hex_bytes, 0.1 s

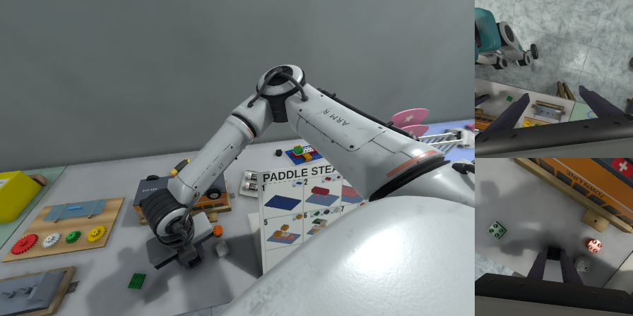R -121 514 140, 0 100 0, 85 0 53, 31. L -463 226 -165, 0 100 0, -84 0 -55, 128. Base. Head -33 43. Camera 531, 0 68 73, 100 0 0

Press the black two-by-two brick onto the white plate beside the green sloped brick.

800800800800800800FFF800800800800800800000800800800800800
